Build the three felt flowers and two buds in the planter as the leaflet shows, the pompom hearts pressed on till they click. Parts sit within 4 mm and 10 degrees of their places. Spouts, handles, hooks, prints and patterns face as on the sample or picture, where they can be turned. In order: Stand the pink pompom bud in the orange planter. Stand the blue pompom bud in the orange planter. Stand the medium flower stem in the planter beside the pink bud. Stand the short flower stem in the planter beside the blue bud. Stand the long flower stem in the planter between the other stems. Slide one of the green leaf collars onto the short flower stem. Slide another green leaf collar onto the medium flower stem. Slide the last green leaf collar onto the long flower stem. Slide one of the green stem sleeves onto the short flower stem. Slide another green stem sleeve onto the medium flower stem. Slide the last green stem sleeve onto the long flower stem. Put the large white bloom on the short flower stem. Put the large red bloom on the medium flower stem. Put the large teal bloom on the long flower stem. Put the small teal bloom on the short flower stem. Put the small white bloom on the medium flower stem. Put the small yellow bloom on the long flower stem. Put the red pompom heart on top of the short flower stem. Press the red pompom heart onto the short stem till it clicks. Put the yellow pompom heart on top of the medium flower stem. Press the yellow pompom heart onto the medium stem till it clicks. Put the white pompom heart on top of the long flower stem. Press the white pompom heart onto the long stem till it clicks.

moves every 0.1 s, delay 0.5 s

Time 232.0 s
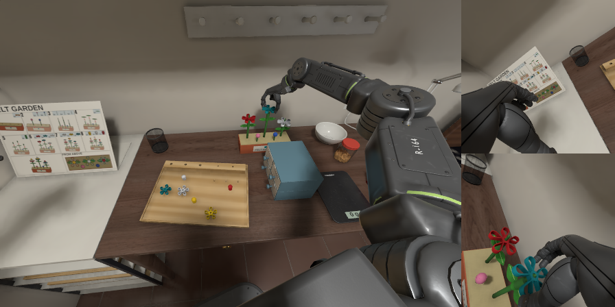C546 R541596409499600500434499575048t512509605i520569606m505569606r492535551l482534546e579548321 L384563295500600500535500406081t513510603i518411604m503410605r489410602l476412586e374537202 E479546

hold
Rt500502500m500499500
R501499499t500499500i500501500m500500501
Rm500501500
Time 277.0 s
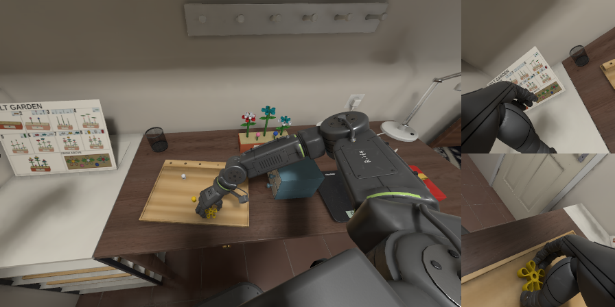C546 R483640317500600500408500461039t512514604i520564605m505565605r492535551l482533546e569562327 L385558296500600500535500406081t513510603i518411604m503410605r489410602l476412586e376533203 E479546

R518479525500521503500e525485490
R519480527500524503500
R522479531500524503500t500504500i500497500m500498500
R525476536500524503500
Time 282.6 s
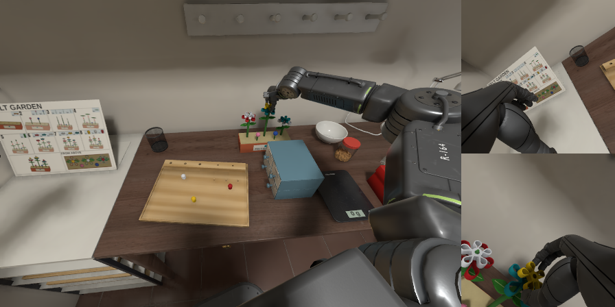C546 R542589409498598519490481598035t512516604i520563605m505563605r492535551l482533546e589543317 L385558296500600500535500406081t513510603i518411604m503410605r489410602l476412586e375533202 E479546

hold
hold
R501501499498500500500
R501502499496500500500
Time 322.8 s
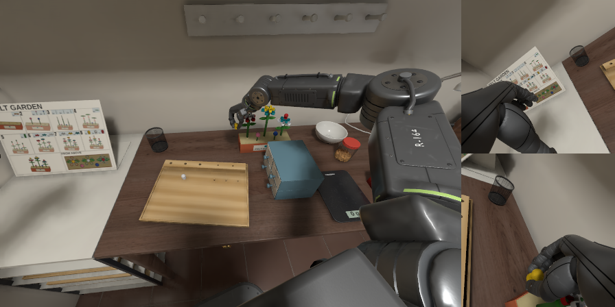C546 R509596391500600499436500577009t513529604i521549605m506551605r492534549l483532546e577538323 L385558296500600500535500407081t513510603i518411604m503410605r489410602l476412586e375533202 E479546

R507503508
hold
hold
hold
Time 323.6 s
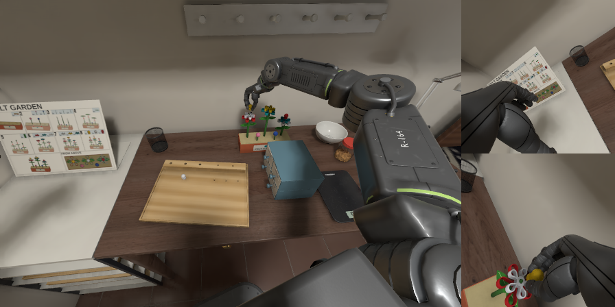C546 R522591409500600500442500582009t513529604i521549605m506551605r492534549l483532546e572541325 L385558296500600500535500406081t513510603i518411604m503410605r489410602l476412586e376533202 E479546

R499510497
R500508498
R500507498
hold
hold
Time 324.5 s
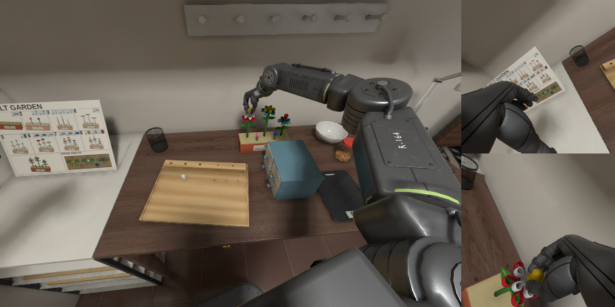C546 R521595408500600500443500582009t513529604i521549605m506551605r492534549l483532546e572543326 L385558296500600500535500406081t513510603i518411604m503410605r489410602l476412586e376533202 E479546

R503488501
R504488501
R503490500
hold
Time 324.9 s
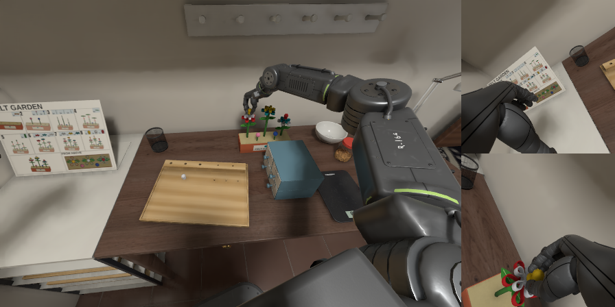C546 R521595408500600500443500582009t513529604i520549605m506551605r492534549l483532546e572543326 L385558296500600500535500406081t513510603i518411604m503410605r489410602l476412586e376533203 E479546

hold
hold
hold
R499503498
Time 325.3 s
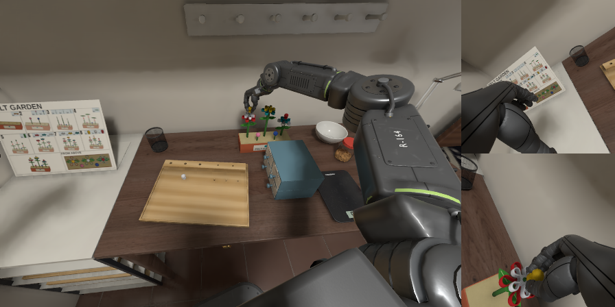C546 R522592409500600500442500582009t513529604i521549605m506551605r492534549l483532546e572541325 L385558296500600500535500406081t513510603i518411604m503410605r489410602l476412586e376533202 E479546

R498507497
R497509497
R498508497
R499507498
R500506498
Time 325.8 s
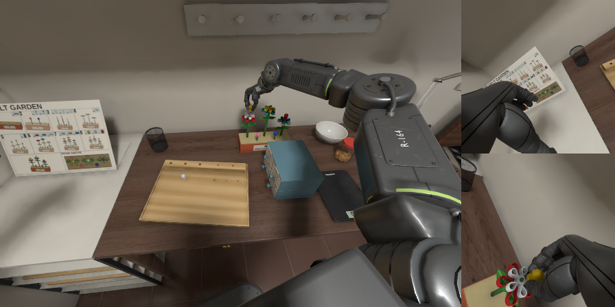C546 R522591409500600500442500582009t513529604i521549605m506551605r492534549l483532546e572541325 L385558296500600500535500406081t513510603i518411604m503410605r489410602l476412586e376533202 E479546

R501504499
hold
hold
hold
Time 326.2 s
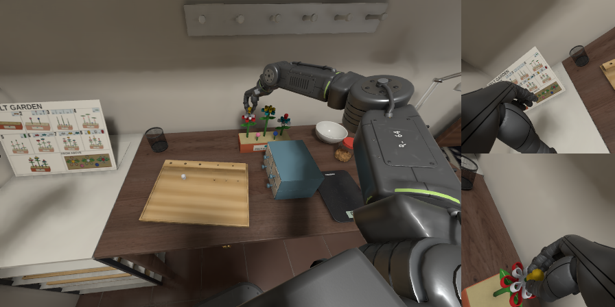C546 R521594408500600500443500582009t513529604i521549605m506551605r492534549l483532546e572542326 L385558296500600500535500406081t513510603i518411604m503410605r489410602l476412586e376533202 E479546

Rt501505498i499498499m500498499
Rt500502500i500499500m500499500
Rt500499500i500501500m500501500
Rt500499500i500501500m500501500
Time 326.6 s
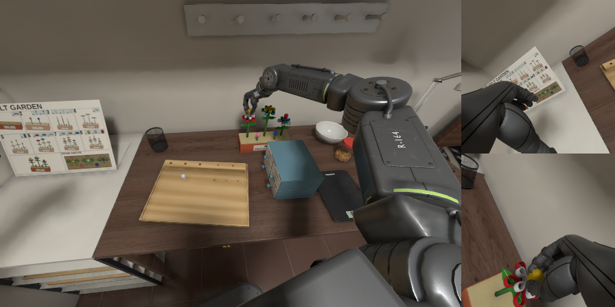C546 R521596408500600500442500582009t513529604i521549605m506551605r492534549l483532546e572542326 L385558296500600500535500406081t513510603i518411604m503410605r489410602l476412586e376533202 E479546

Rt500498500i500502500m500502500
Rt500497500i500503500m500503500
Rt500494500i500507500m500506500r500500501l500500501
Ri500507500r500500503l500500503
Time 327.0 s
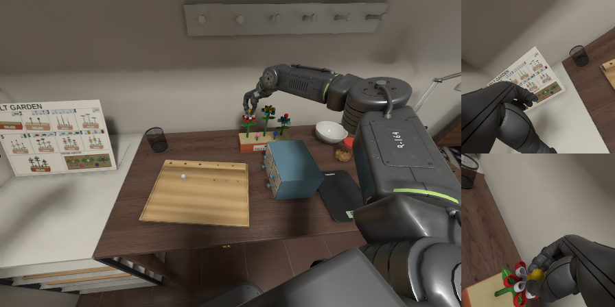C546 R521596408500600500442500582010t513528604i521549605m506552606r492534549l483532546e572542326 L385558296500600500535500406081t513510603i518411604m503410605r489410602l476412586e376533202 E479546

Rt500496500r500500503
Rr500500503
Ri499501500m499500500r499500503l500501502
Rl500500501
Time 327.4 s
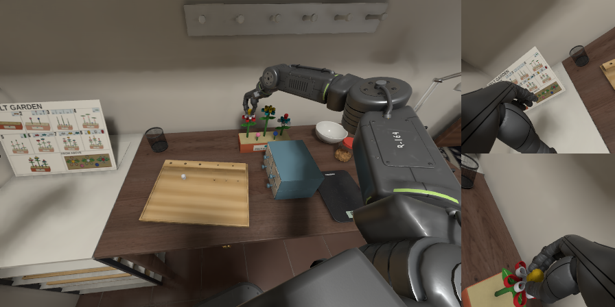C546 R521596408500600500442500582018t512524604i521553605m506556605r492534550l483532546e572542326 L385558296500600500535500406081t513510603i518411604m503410605r489410602l476412586e376533202 E479546

Rl500500501
Rr500500501
R500497499
R500491499
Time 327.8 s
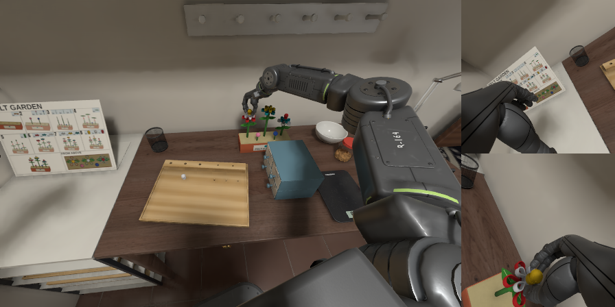C546 R521596408500600500442500582025t512521604i520558605m506559606r492534554l482532549e572542326 L385558296500600500535500406081t513510603i518411604m503410605r489410602l476412586e376533202 E479546

R500485499
R501482498
R501482498
R501487498
hold
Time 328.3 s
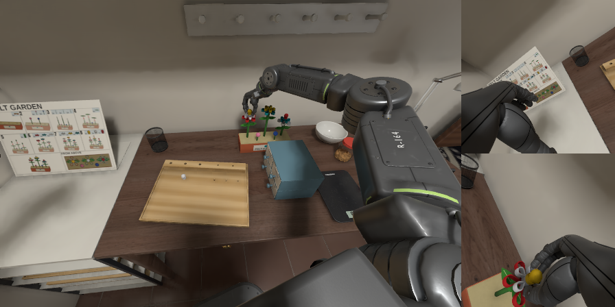C546 R521595408500600500442500582026t512521604i520559605m505559606r492534555l482532550e572542326 L385558296500600500535500406081t513510603i518411604m503410605r489410602l476412586e376533202 E479546

hold
hold
hold
Rt500504500i500495500m500495500
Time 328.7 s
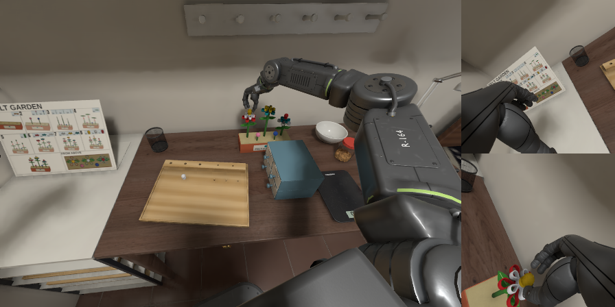C546 R521590408500600500442500582026t512520604i520559605m505559606r492534555l482532550e572540325 L385558296500600500535500406081t513510603i518411604m503410605r489410602l476412586e376533202 E479546

hold
Rt500504500i500495500m500494500
Rt500504500i500495500m500494500
Ri500495500m500494500
Rt500504500i500495500
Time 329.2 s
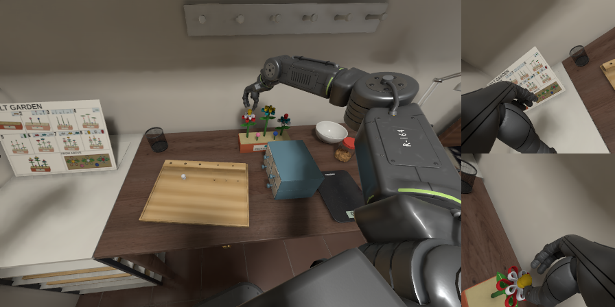C546 R521589408500600500442500582024t512521604i520558605m505558606r492534555l482532550e572540325 L385558296500600500535500406081t513510603i518411604m503410605r489410602l476412586e376533202 E479546

Rt500504500
Rt500504500
Rt501506498i500496499m500496498
Rt500501500i500499500m500500499
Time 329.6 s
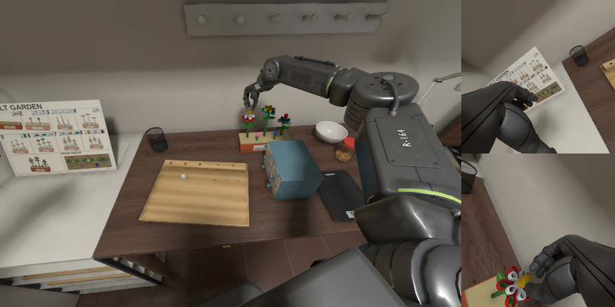C546 R521589408500600500442500582012t512526604i520551605m505550606r492534555l482532550e572540325 L385558296500600500535500406081t513510603i518411604m503410605r489410602l476412586e376533202 E479546

R501500500m500501500
Ri500502500
R501501499
hold
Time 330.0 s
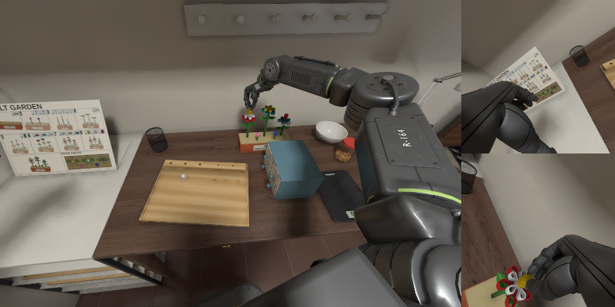C546 R521589408500600500442500582002t513532604i520546605m505546605r492534555l482532550e572540325 L385558296500600500535500406081t513510603i518411604m503410605r489410602l476412586e376533202 E479546

R501501499
R501501499
R501502499
R500503499
R500504498
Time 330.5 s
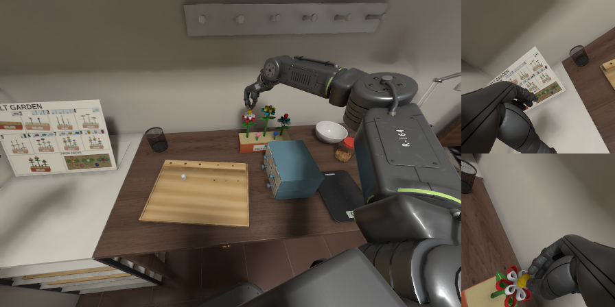C546 R521589408500600500442500582005t513531604i520548605m505548605r492534555l482532550e572540325 L385558296500600500535500406081t513510603i518411604m503410605r489410602l476412586e376533202 E479546

R500505498
R500505498
R501505499
R501506499t500501500
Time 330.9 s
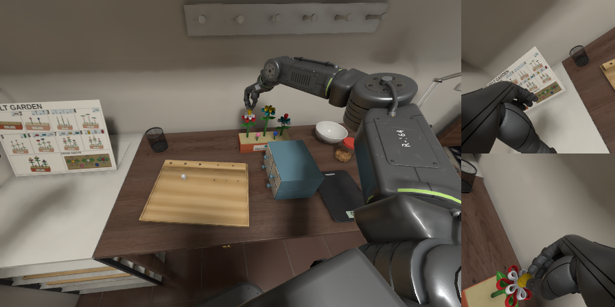C546 R521590408500600500442500582005t513531604i520548605m505548605r492534555l482532550e572541325 L385558296500600500535500406081t513510603i518411604m503410605r489410602l476412586e375533202 E479546

R501507500t501504499m500498499
R501509500t501508498i500498499m500496498r500500498l500501499
R501510500l500500498
Rt501507498r500500497
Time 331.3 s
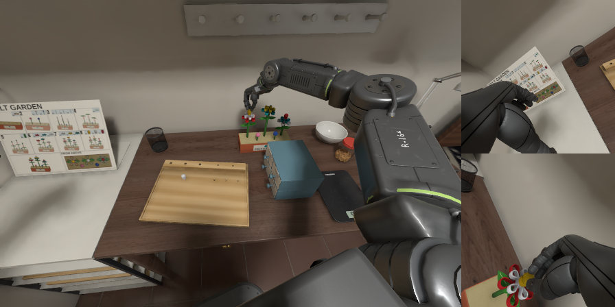C546 R521591408500600500442500582005t512530604i520548605m505548605r492534555l482532550e572541325 L385558295500600500535500406081t513510603i518411604m503410605r489410602l476412586e376533202 E479546

R502509499499500500500i499497499l500500498
Rt501506498r500501498
Rl500501499
hold
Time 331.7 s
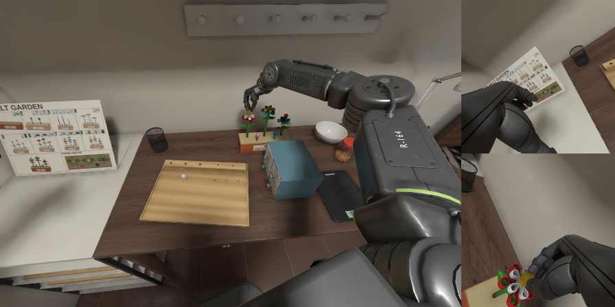C546 R523592407500600501442499582005t512531604i520548605m505549605r492534554l482533549e575542324 L388558293500600500536500407081t513510603i518411604m503410605r489410602l476412586e379533201 E479546

hold
R502507500
R502504500
R502502500
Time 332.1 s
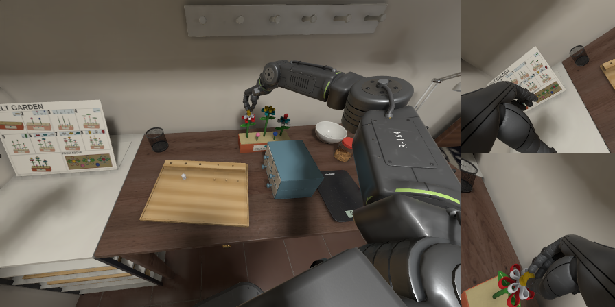C546 R523592407499600501442499582005t513531604i520548604m505549605r492535551l482533547e575542325 L388558294500600500536500407081t513510603i518411604m503410605r489410602l476412586e379533201 E479546

R502499499r500500501e499496500
R502497499e499494499
R502495498e499495500
R501493498
R501491498
Rt500503499i500499500r500500499
Rt500504499i500499500m500499500r500500498l501500499
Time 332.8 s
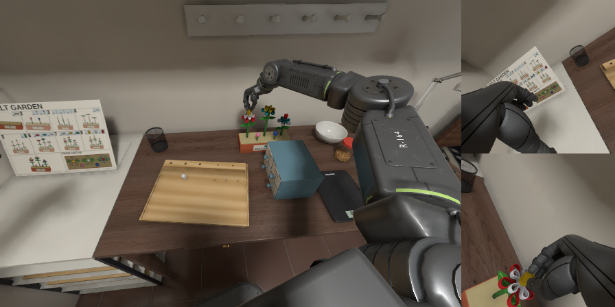C546 R523592407500600500442500582004t513532604i520548605m505548605r492535552l482533547e575541324 L388558294500600500536500407081t513510603i518411604m503410605r489410602l476412586e379533200 E479546

Rt500505499i500498500l501501498
Rt499494502i500502501m500503502r500499500l501500500
R500499499r500499505l500499504
hold
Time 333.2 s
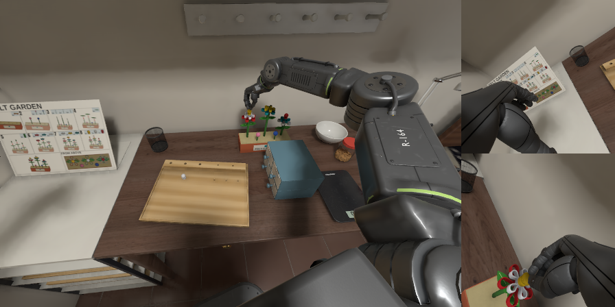C546 R521590408500600500442500582000t513536603i519546604m505545604r492535552l482533547e572539325 L385558296500600500535500406081t513510603i518411604m503410605r489410602l476412586e376533202 E479546

R500501499
R500504499
R500503499
R501499499
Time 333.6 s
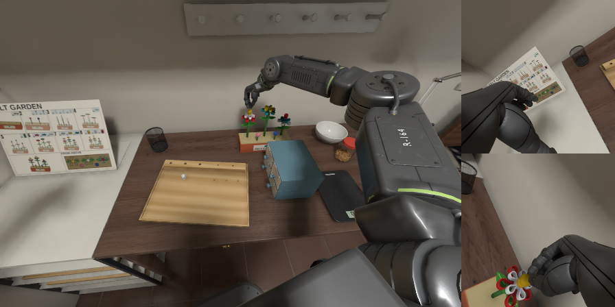C546 R521589408500600500443500582000t513535603i520547605m505546605r492534551l482534546e572539325 L385558296500600500535500406081t513510603i518411604m503410605r489410602l476412586e376533202 E479546

R501496498
R501496498
hold
hold
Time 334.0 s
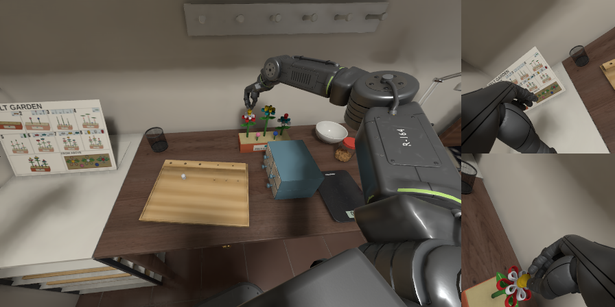C546 R521590408500600500443500582004t512531604i519548605m505548605r492534556l482533550e572540325 L385558296500600500535500406081t513510603i518411604m503410605r489410602l476412586e376533202 E479546

hold
Rt500496500i500504500m500504500
Rt500490500i500509500m500510500
Rt500487500i500512500m500512500
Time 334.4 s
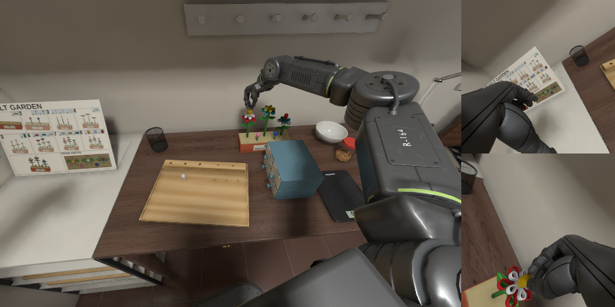C546 R521589408500600500443500582004t512531604i519548605m505548605r492534556l482533550e572539325 L385558296500600500535500406081t513510603i518411604m503410605r489410602l476412586e376533202 E479546

hold
hold
hold
hold
hold
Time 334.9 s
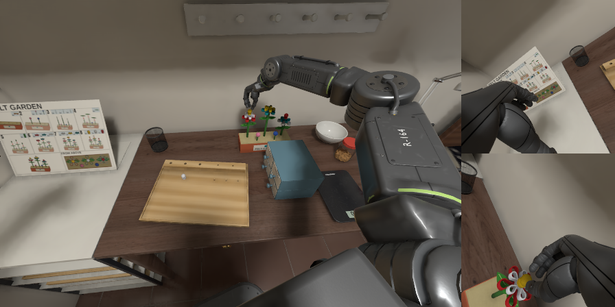C546 R521589408500600500443500582024t512521604i519558605m505558605r492534556l482533550e572539325 L385558296500600500535500406081t513510603i518411604m503410605r489410602l476412586e376533202 E479546

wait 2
R500503499
R500507499
R500512499
R501514499
R501515498
R501513498
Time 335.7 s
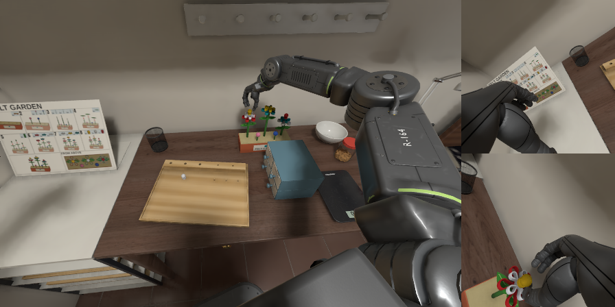C546 R521589408500600500443500582030t512518604i519561605m505560606r492534556l482533550e572540325 L385558296500600500535500406081t513510603i518411604m503410605r489410602l476412586e376533202 E479546

R501508499
R501504499
hold
hold
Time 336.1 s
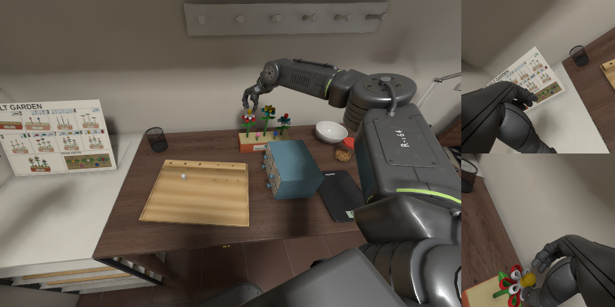C546 R521594408500600500442500582030t512518604i519561605m505560606r492534556l482533550e572541325 L385558296500600500535500406081t513510603i518411604m503410605r489410602l476412586e376533202 E479546

hold
Rt501503500i500498500m500497500
Rt501505500i500496500m500494500
hold
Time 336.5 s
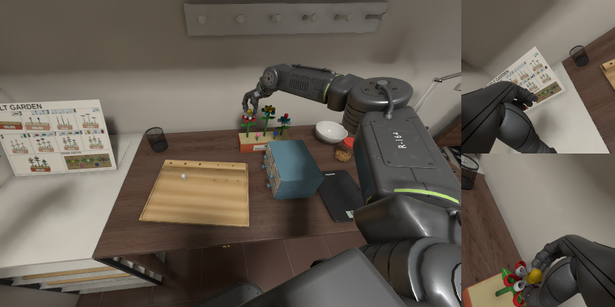C546 R521596408500600500443500582030t512518604i519561605m505560606r492534556l482533550e572543325 L385558296500600500535500406081t513510603i518411604m503410605r489410602l476412586e376533202 E479546

Rt500504500i500496500m500494500
Rt500504500i500496500m500494499
Ri500496500m500494499
Rt500504500i500496500m500495500
Rt500504500i500496500m500496500
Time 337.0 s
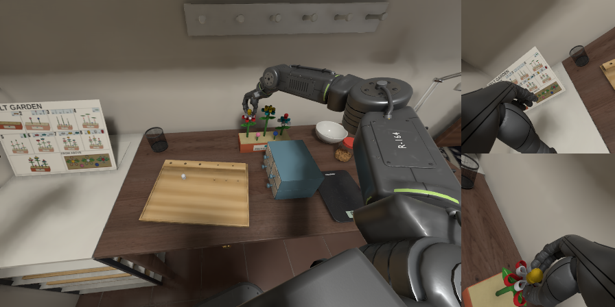C546 R521596408500600500443500582022t513522604i519557605m505555606r492534556l482533550e572543325 L385558296500600500535500406081t513510603i518411604m503410605r489410602l476412586e376533202 E479546

Rt500504500i500496500m500496500
Rt500499500i500495500m501500500
Rt500504499i500499499m500498499
Rt500509497i500498499m500497498r500500498l500500498
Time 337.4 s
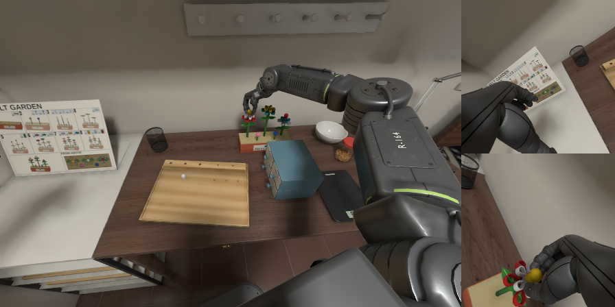C546 R521596408500600500443500582012t513526604i519552605m505549605r492534556l482533550e572543325 L385558296500600500535500406081t513510603i518411604m503410605r489410602l476412586e376533202 E479546

Rt501509498i500500499l501500498
Rt500506498i500498499m500497499r500500497
Rt500505499i499497499l501500498
Ri499496499r500500498
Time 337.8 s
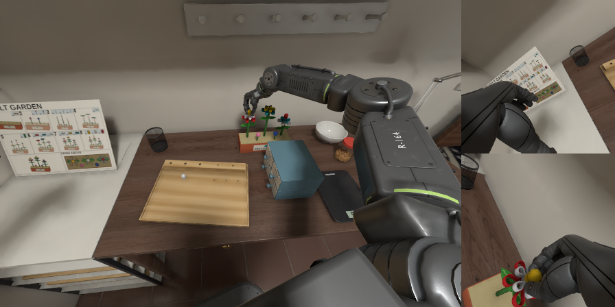C546 R521596408500600500443500582011t513525605i520550606m506547605r492534556l482533550e572543326 L385558296500600500535500406081t513510603i518411604m503410605r489410602l476412586e376533202 E479546

Rr500500498
Rt501506499l500501499
Rt501507498r500501498
R500498499l500501499
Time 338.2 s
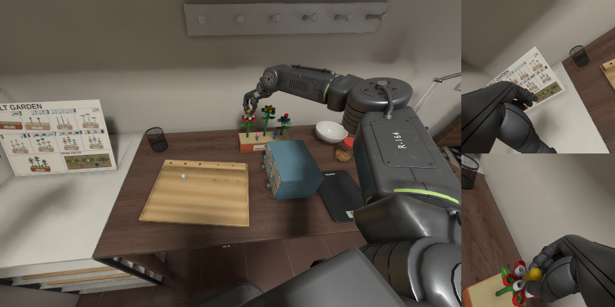C546 R521596408500600500442500582009t513528604i520551605m506547605r492534553l483533547e572543325 L385558296500600500535500406081t513510603i518411604m503410605r489410602l476412586e376533202 E479546

R500497499500501500500
R500496499500504500500m500496498r500501499
R501497500500509500500l500500499
R501499500500510500500
R500501500
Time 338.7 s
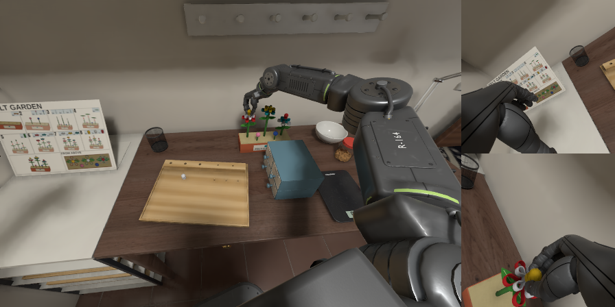C546 R521596408500600500443500582009t513527604i520551605m506547605r492534550l482534546e572543325 L385558296500600500535500406081t513510603i518411604m503410605r489410602l476412586e376533202 E479546

R500502499t500507498r499500499
hold
Rt500508498
hold
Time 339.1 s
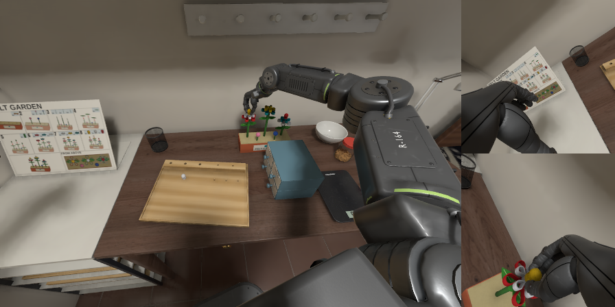C546 R521595408500600500447500585009t514527604i520551605m506547605r492535549l482534545e572541325 L385558296500600500535500406081t513510603i518411604m503410605r489410602l476412586e376533202 E479546

hold
Rt500504499i500498499m500498499
Rt500499500i500499500m500499500
Ri500501500m500501500
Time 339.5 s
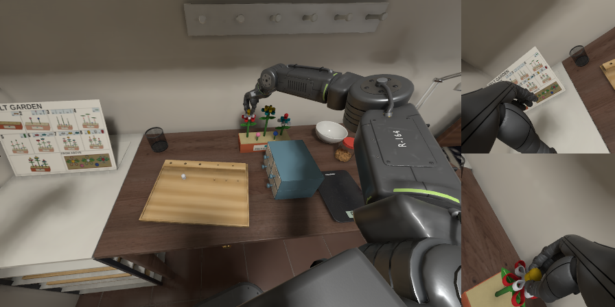C546 R521596408500600500451500587009t514527604i520551605m506547605r491535549l482534544e572541325 L385558296500600500535500406081t513510603i518411604m503410605r489410602l476412586e376533202 E479546

Rt500498500i500502500m500502500
Rt500498500i500503500m500503500
Rt500497500i500503500m500503500
Rt500492500i500508500m500511500r500500502l500500501
Rt500494500m500511500l501498502
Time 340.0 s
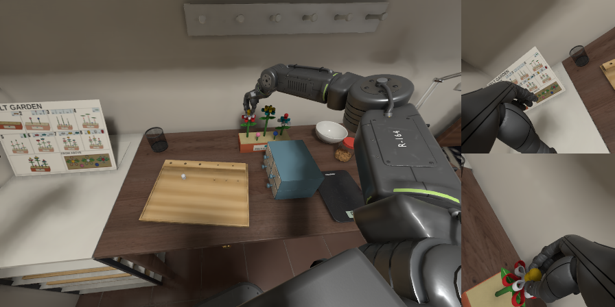C546 R521596408500600500451500587011t513526605i520551605m506548605r491535549l482534544e572541325 L385558296500600500535500406081t513510603i518411604m503410605r489410602l476412586e376533202 E479546

Rt499496500r501498503l500499504
Rm499503500r501498503
Rr500499503
Rl501500501
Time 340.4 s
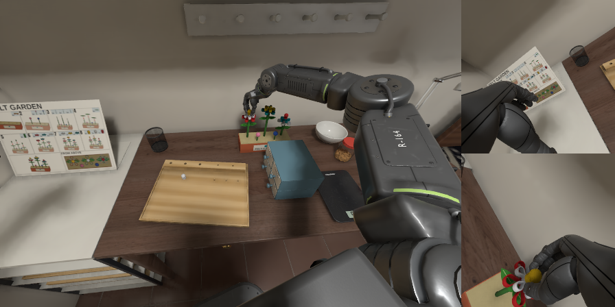C546 R521596408500600500451500587023t513521605i520557605m506555605r491535550l482534545e572541325 L385558296500600500535500406081t513510603i518411604m503410605r489410602l476412586e376533202 E479546

Rl501500501
Rr500500501l500500501
Rr500500501l500500501
Rr500500501l500500501
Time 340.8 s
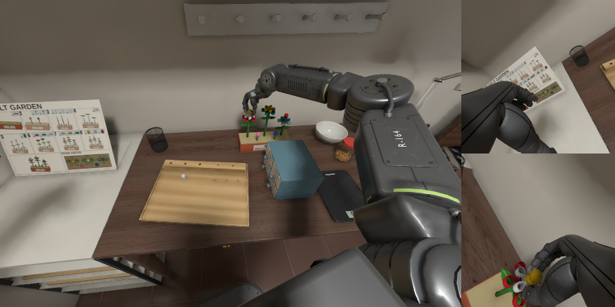C546 R521596408500600500451500587030t513518605i520561605m505561605r492533553l482533548e572541325 L385558296500600500535500406081t513510603i518411604m503410605r489410602l476412586e376533202 E479546

hold
Rr500501501
R501498499
R501490499
R500480498
R496474495500499500500e499488498
R490474490500496500500e498485498
R480484483500492500500
R471497476500487500500
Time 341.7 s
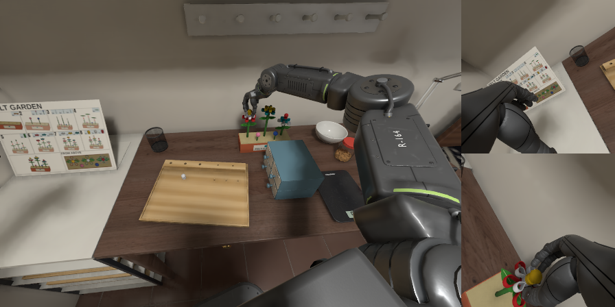C546 R521595408500600500451500587030t513518605i520561605m505561605r492534555l482533550e572541325 L385558296500600500535500406081t513510603i518411604m503410605r489410602l476412586e376533202 E479546

R463511470500483500500
R457520466500479500500
R452526462500478500500
R449529459500478501500e487510506
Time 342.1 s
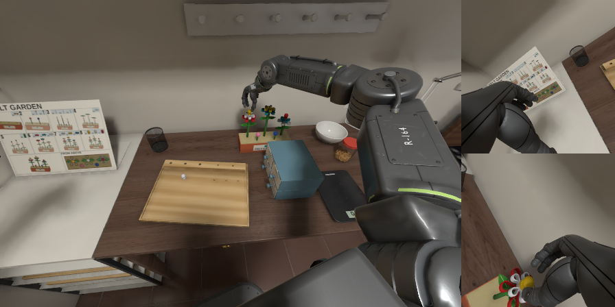C546 R518588406500600500448500585030t512518605i520561605m505561605r492534556l482533550e572537325 L385558296500600500535500406081t513510603i518411604m503410605r489410602l476412586e375533202 E479546

R448531457500479501500
R447531457500480501500
R448532458500480500500
R448533458500479500500
